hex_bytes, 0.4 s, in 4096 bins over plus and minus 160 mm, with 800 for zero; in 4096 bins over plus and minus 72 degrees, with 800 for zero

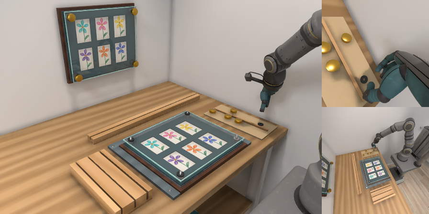R 379 448 859, -11 97 -20, 43 23 87, 16, tips 14 19 90, 14 59 92, 5 36 62. Base. Camera 511, 1 45 89, 100 -2 0

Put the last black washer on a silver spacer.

7DC82C8757A67DA67DCC8800800800800800800800800800800800800
